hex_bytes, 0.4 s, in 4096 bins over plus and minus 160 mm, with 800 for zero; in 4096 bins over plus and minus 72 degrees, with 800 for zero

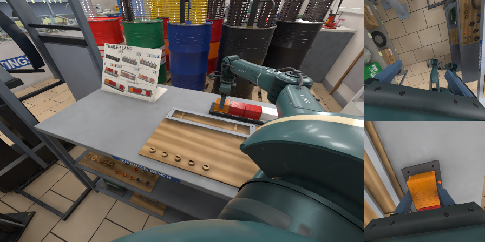R 219 420 647, 1 100 0, 36 -1 93, 57. L -515 120 -33, 1 100 1, 77 -1 64, 110. Base. Head -40 40. Camera 476, 0 65 76, 100 0 0

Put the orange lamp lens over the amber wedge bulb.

7EA80D82980380C7FD923800800800800800800000800800800800800
